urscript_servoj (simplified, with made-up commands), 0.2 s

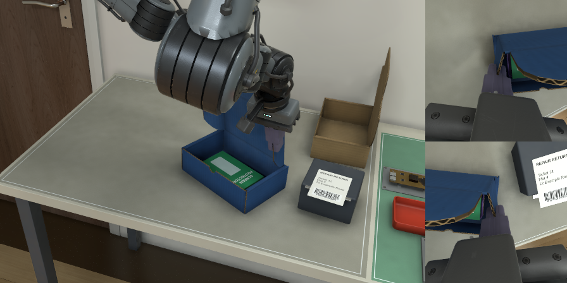R joints -31 13 -40 104 26 -52 -15, 193 -76 960, 26 10 -96, 50 -87 4, 2. L joints -36 21 -45 107 39 -49 9, 142 137 960, 28 2 -96, -5 -100 -4, 2. Torso joints 762. Base. Camera -357 -735 1540, 42 71 -57, 87 -49 3
right: servoj([-0.5466, 0.2252, -0.6951, 1.8068, 0.4550, -0.9163, -0.2557])
right: rq_move(251)
left: servoj([-0.6253, 0.3726, -0.7892, 1.8615, 0.6890, -0.8580, 0.1638])
left: rq_move(250)
set_torso([0.762])
set_base([0.000, 0.000, 0.0000])

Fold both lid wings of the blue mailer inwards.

right: servoj([-0.5867, 0.1811, -0.6948, 1.7826, 0.5284, -0.8221, -0.1849])
right: rq_move(255)
left: servoj([-0.6439, 0.3016, -0.7941, 1.8182, 0.7855, -0.7826, 0.2152])
left: rq_move(255)
set_base([0.000, 0.000, -0.0001])
